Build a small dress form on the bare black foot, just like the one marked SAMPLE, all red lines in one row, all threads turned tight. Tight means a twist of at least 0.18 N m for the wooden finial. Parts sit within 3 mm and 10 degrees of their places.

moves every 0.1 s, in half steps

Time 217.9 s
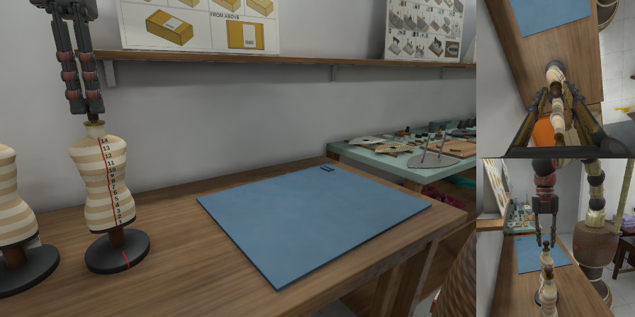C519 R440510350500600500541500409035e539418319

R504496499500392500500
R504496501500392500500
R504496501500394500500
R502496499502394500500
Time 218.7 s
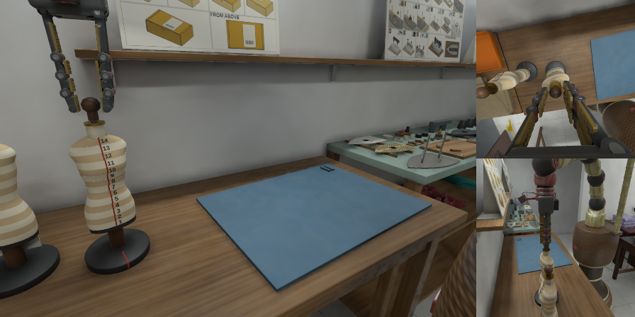C519 R440510350500600500590500544035e539418319

R504496499500418500485
R504496499500438500500
R502496499500460502500
R502496499500480502500
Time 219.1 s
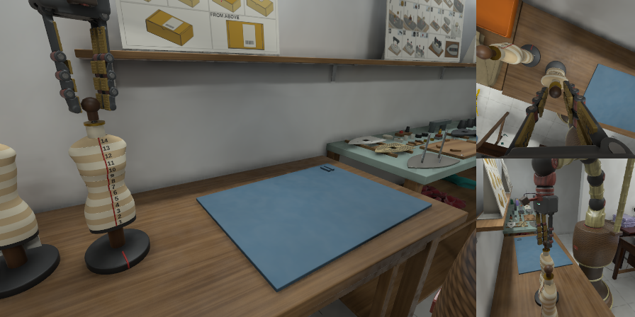C519 R440510350500600500559500581034e539418319

R504496499
hold
hold
hold
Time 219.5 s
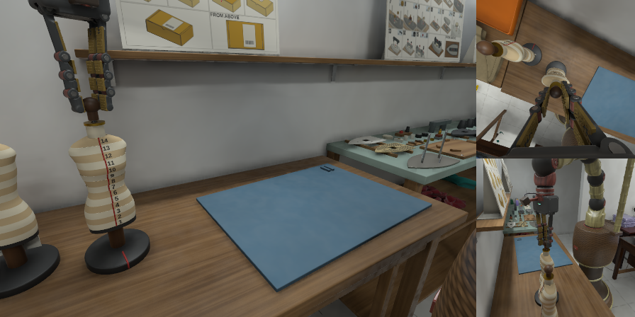C519 R440510350500600499557500582025e539418319

hold
R504496499500514500500
R504496499500530500500
R504496499500552500500
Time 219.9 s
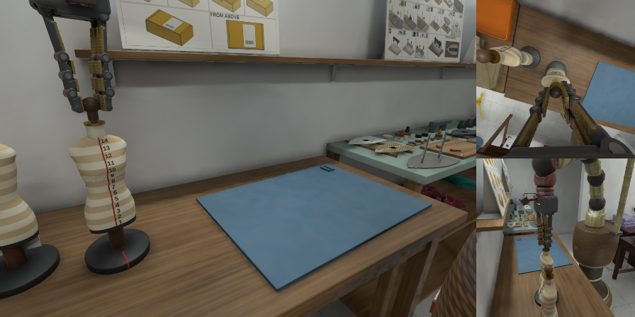C519 R440510350500600500569500572025e539418319

R504496499500572500500
R504496499500590500500
R504496499500602500500
R504496499498606500500
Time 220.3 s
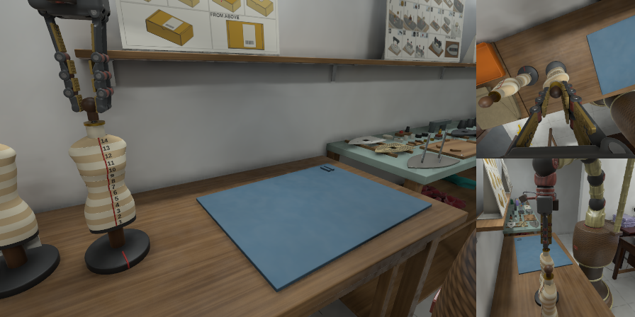C519 R440510350500600500599500512025e539418319

R504496499498608500500
R504496499498608500500
R504496499500608500500
R504496499500608500500
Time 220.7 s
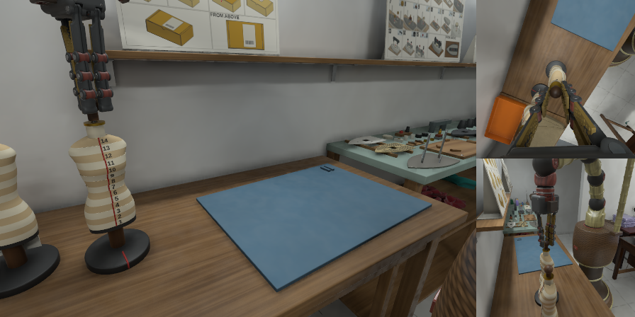C519 R440510350500600500583500444025e539418319

R502496499498608500500
R502496499498606500500
R502496499498606501500
R502496500500608502500
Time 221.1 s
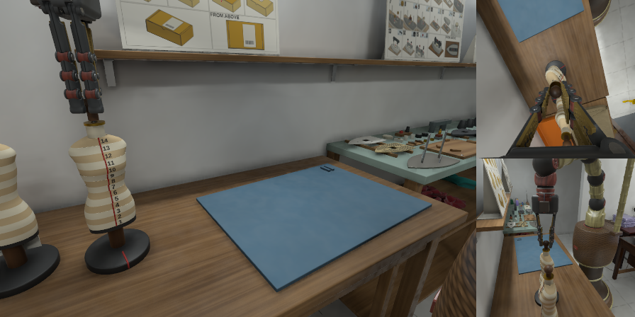C519 R440510350500600500508500400025e539418319

R502496500500608500500
R502496500498608500500
R502496500498608501500
R502496500500608502500
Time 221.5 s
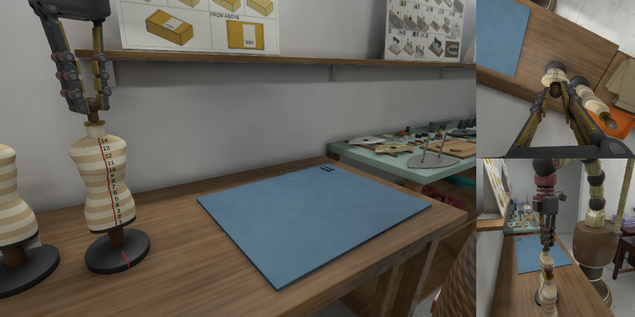C519 R440510350500600500434500425025e539418319

R502496500500608502500
R502496500500608502500
R502496500500608502500
R502496500500608502500
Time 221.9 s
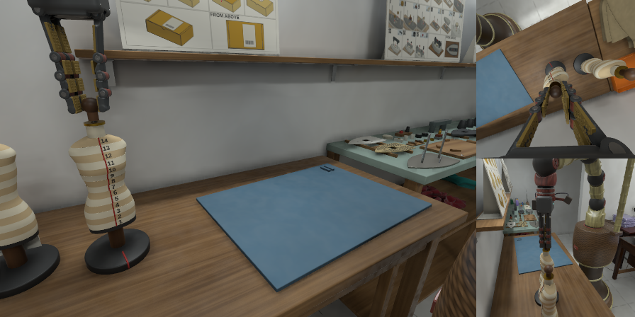C519 R440510350501600500400501496025e539418319

R502496500500608502500
R504496501500608502500
R504496501500608502500
R504496501500608500500
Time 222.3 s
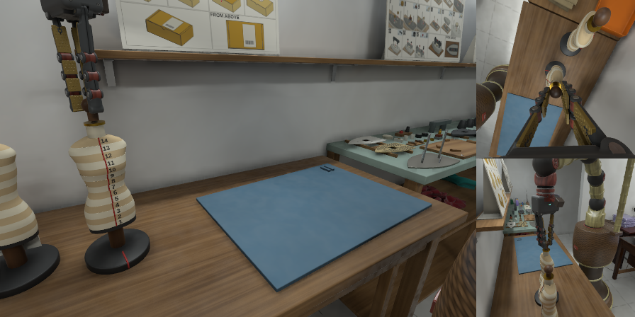C519 R440510350500600500428500570025e539418319

R504496501500606500500
R504496501500596500500
R504496501500582500510
R504496501500562500500
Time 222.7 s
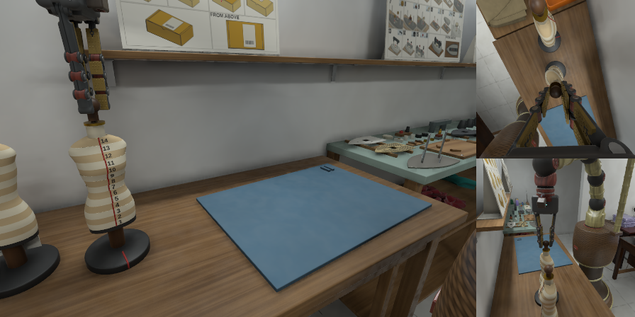C519 R440510350500600500487500599025e539418319

R504496501500538500500
R504496501500506500500
R504496499500478500500
R502496499500450500500
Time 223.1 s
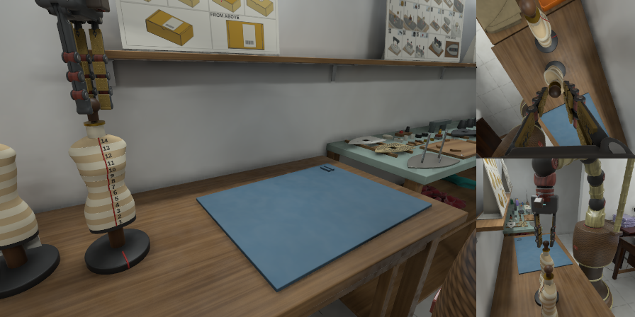C519 R440510351501600500486500599035e539418319

R502496499500426500500
R504496499500408500500
R504496499500398500500
R504496499500394500500
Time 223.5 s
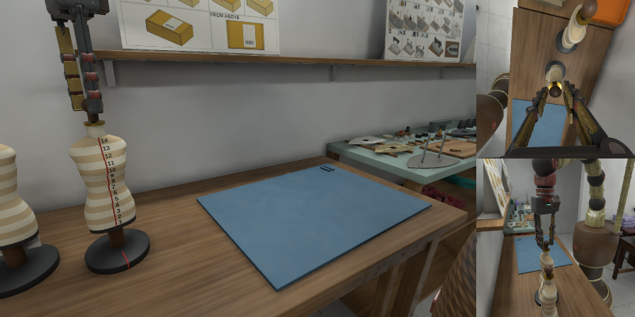C519 R440510350501600500425500567035e539418319

R504496499500392502500
R504496499501392502500
R504496501502394500500
R502496499500394500500
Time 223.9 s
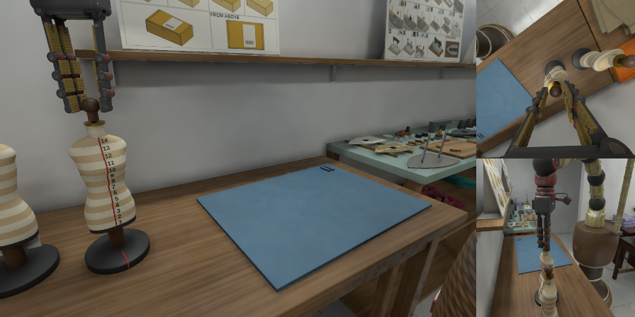C519 R440510350500600500400500493035e539418319

R502496499500392500500
R504496501502392500500
R504496499502392500500
R504496499500392500500
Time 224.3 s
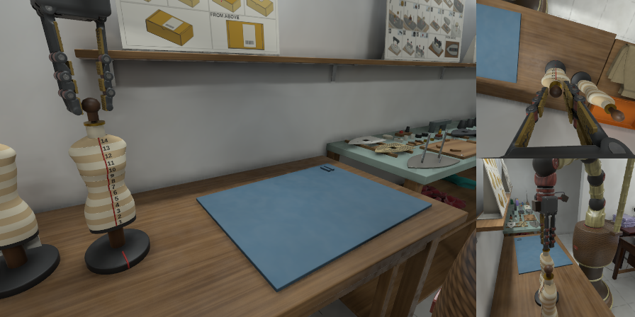C519 R440510350500600500437500423035e539418319

R502496499500392500500
R502496500502394500500
R504496499502394500500
R504496499502392500500
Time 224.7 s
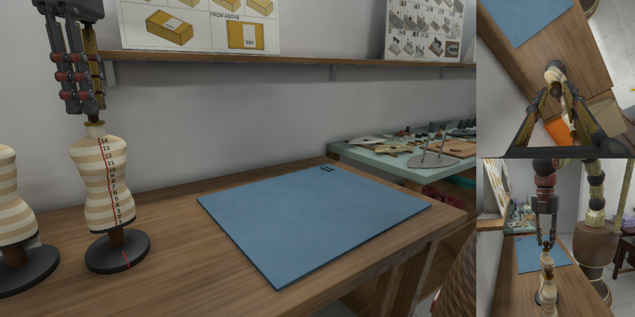C519 R440510350500600500512500401035e539418319

R504496499500392500500
R502496500500392500500
R502496500502392500500
R504496499502394500500
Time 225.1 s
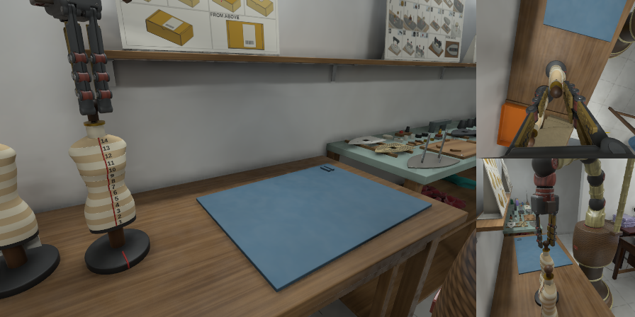C519 R440510351500600500574500432035e539418319

R504496499500394500500
R504496499500392500500
R502496500502392500500
R502496499502392500500
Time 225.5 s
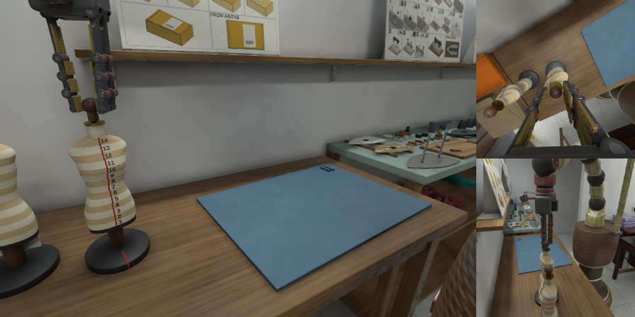C519 R440510351500600500599500516035e539418319

R504496499500394500500
R504496499500404500500
R504496501500418502485
R502496499500440502500
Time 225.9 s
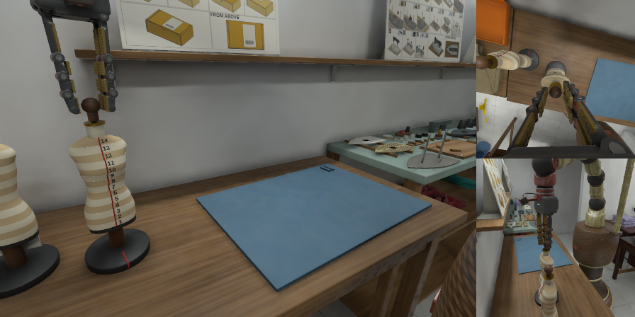C519 R440510351500600500567500574035e539418319

R504496499500460500500
R504496499500480500500
hold
hold
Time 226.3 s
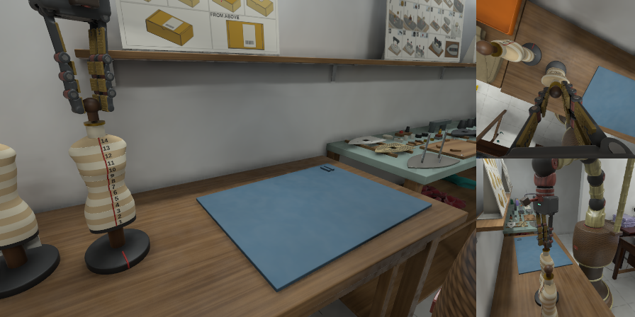C519 R440510350500600499557500582026e539418319

hold
hold
hold
R504494501500514500500
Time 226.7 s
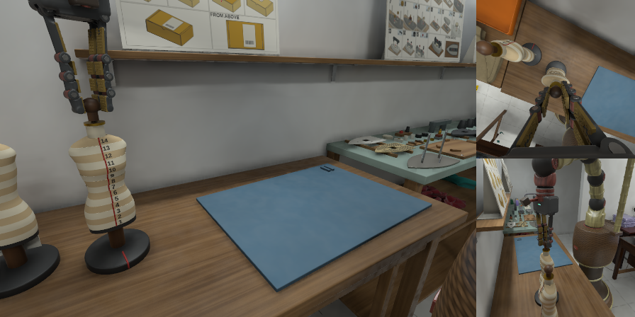C519 R440510350500600499558500581025e539418319

R504494501500530500500
R504494501500552500500
R504494501500572500500
R504494501500590500500
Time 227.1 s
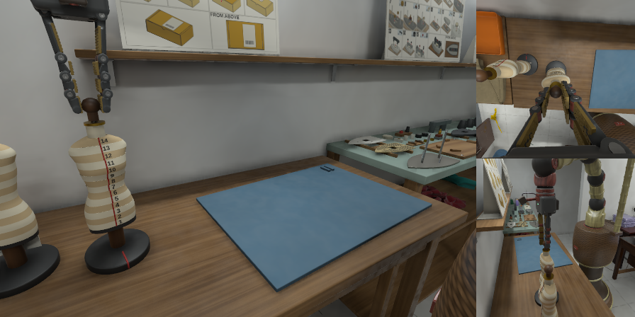C519 R440510350500600499587500549025e539418319

R504494501500602500500
R504494501500608500500
R504494501500610500500
R504494501500610500500
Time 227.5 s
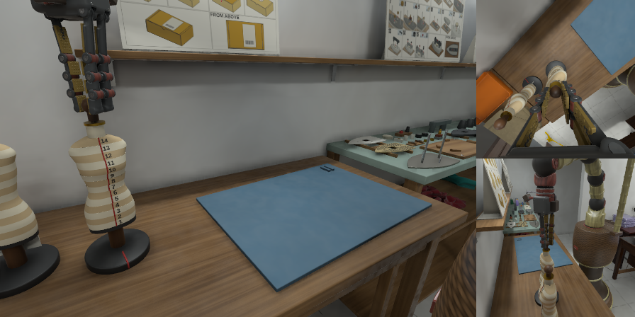C519 R440510350500600500596500472025e539418319

R504494501500608500500
R504494501500608500500
R504494501498610500500
R504494501498610501500
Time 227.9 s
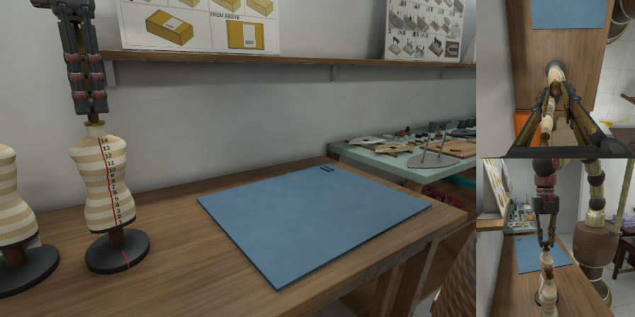C519 R440510350500600500546500411025e539418319

R504494501500608502500
R504494501500608500500
R502494500498610500500
R502494500498610500500
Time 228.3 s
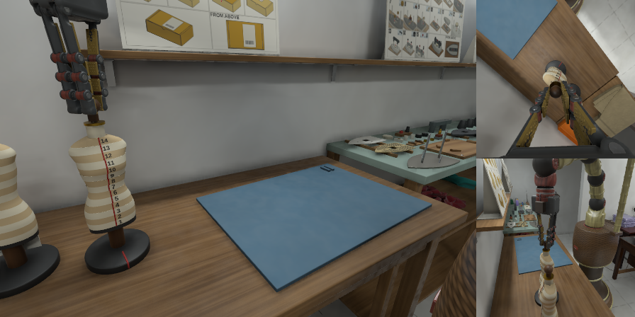C519 R440510350500600500468500405025e539418319

R502494500500608500500
R502496500500608502500
R502496500500610502500
R502496500500610502500
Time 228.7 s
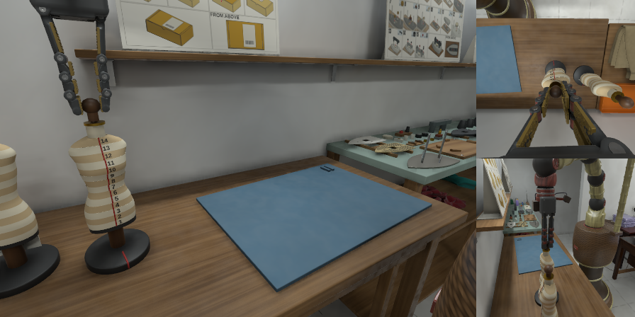C519 R440510350500600500410500457025e539418319

R502494500500608502500
R502494500500608502500
R502494500500610502500
R504496501500610502500
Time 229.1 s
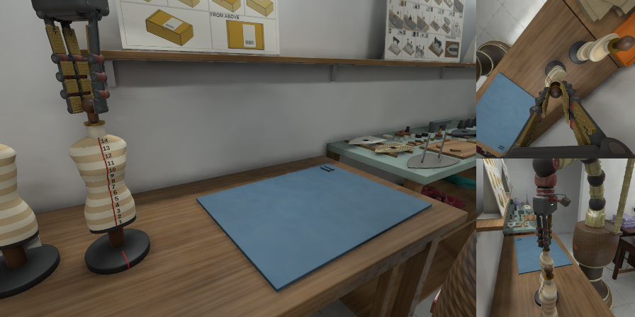C519 R440510350500600500407500536025e539418319

R504496501500608502500
R504494501500608500500
R504494501500608500500
R504496501500598500500
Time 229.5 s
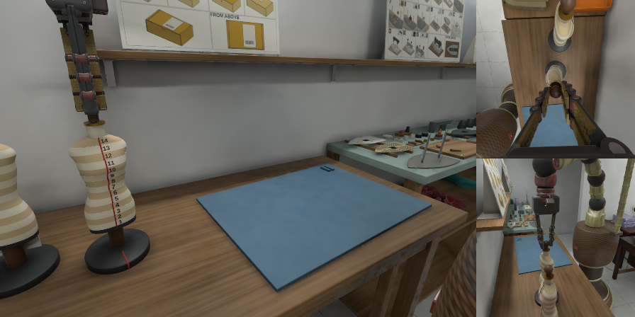C519 R440510350501600500460500591025e539418319

R504496501500584502510
R504494501500562502500
R504494501500540500500
R504494501500508500500
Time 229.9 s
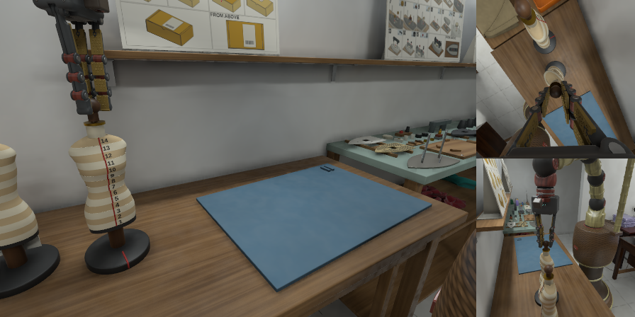C519 R440510350500600500498500600026e539418319

R504494501500478500500
R504496499500450500500
R502498499500428500500
R502498499500410500500
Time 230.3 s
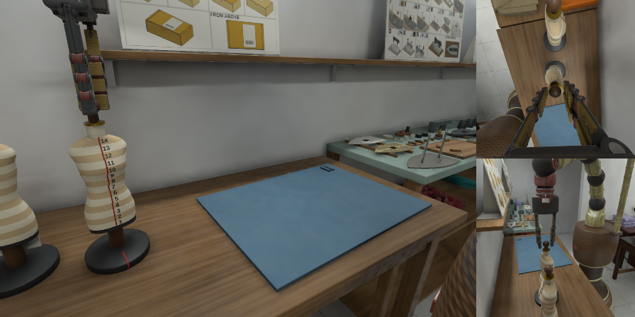C519 R440510351500600500457500590035e539418319

R502496499500398500500
R504496499502394500500
R504496499502392500500
R504494499500392500500
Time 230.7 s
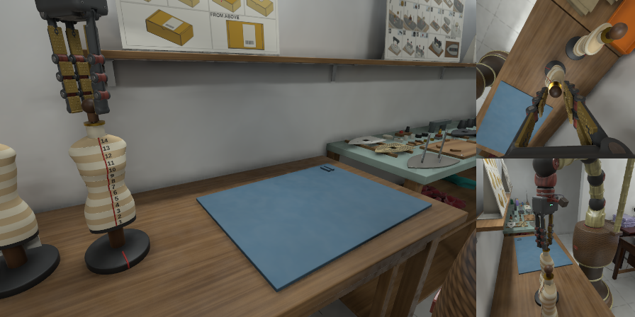C519 R440510350500600500405500532035e539418319

R502496499500392500500
R502496500500394500500
R504496499500394500500
R504496501502392500500
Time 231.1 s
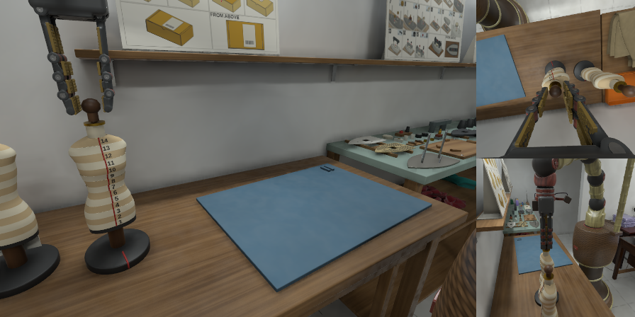C519 R440510350500600500411500454035e539418319

R504496499502392500500
R504496499500392500500
R502496499500392500500
R502496500500392500500
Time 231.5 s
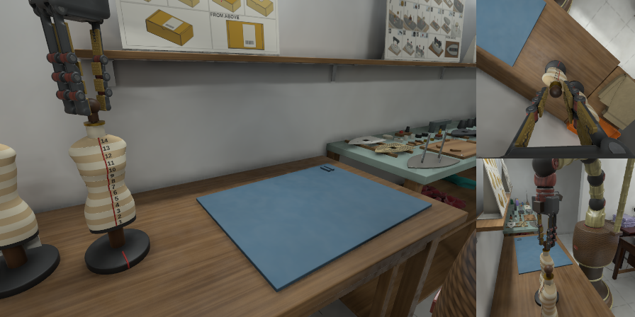C519 R440510350500600500472500404035e539418319

R502496499502394500500
R504496499502394500500
R504496499500392500500
R504496501500392500500
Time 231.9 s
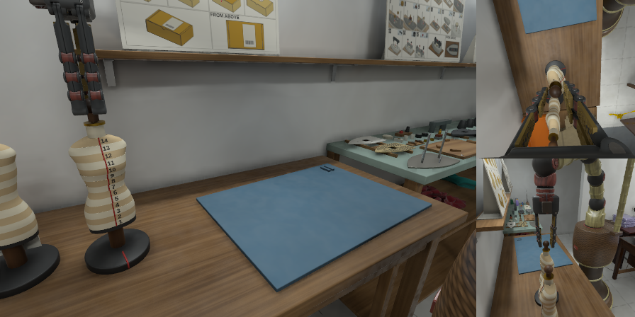C519 R440510350500600500541500409035e539418319

R504496501502392500500
R504496499502392500500
R502496499500394500500
R502496499500394500500
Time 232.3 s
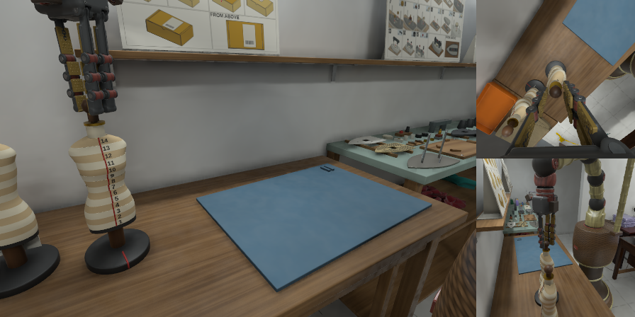C519 R440510350500600500597499476035e539418319

R502496500500392500500
R504496499500392500500
R504496499500394502500
R504496499501404502500
